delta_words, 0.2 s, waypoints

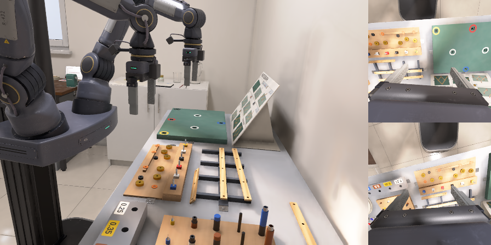R -107 188 719, 0 100 0, 26 0 97, 110. L 33 164 1027, 0 100 0, 26 0 97, 110. Base. Camera 430, 1 31 95, 100 -4 0

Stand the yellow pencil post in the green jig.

R right 0 tipaway 0 L right 0 tipaway 0 B532460532
